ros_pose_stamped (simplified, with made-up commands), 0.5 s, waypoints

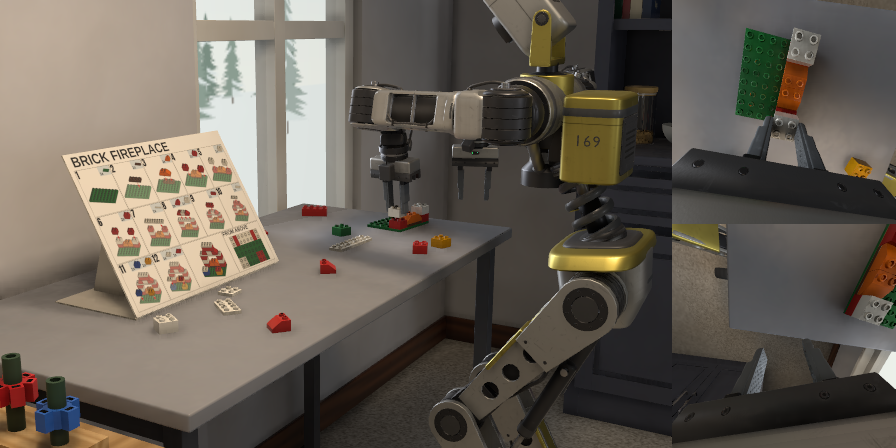R 290 -299 72, 1 0 -100, 94 35 1, 50. L 420 -136 57, -2 -12 -99, -99 16 0, 30. Base. Camera -439 1731 479, 47 -86 -22, -88 -48 0
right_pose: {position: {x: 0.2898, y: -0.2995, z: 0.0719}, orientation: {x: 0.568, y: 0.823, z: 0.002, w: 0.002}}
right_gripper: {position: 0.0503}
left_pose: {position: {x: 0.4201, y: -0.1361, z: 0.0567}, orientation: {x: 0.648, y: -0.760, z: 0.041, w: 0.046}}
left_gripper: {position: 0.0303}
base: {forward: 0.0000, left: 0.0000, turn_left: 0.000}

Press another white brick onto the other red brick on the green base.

left_pose: {position: {x: 0.4198, y: -0.1385, z: 0.0502}, orientation: {x: 0.647, y: -0.760, z: 0.041, w: 0.046}}
left_gripper: {position: 0.0204}
base: {forward: 0.0001, left: 0.0000, turn_left: 0.000}
